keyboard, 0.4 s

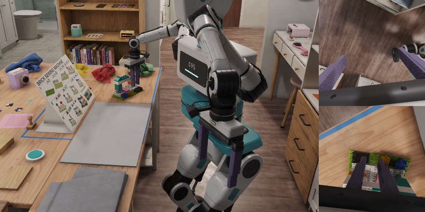R -140 790 1854, 0 100 3, -62 2 -78, 28. L 162 574 748, 0 100 0, -45 0 89, 128. Base. Camera 861, 0 45 89, 100 -1 0

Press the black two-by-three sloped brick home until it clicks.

R> d4 r56 s56 z80
